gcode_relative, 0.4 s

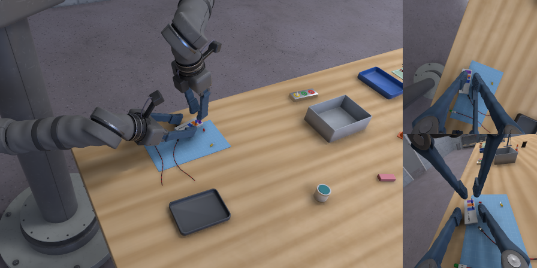R 511 131 22, 27 85 -45, 95 -30 0, 44. L 531 168 59, 8 24 -97, 95 -30 0, 14. Camera 877 -471 683, -33 64 -70, 84 53 9

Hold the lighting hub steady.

T1 G91 G1 X-0.1 Y-0.4 Z-0.3 A0.0 B0.0 C0.0 S21.9
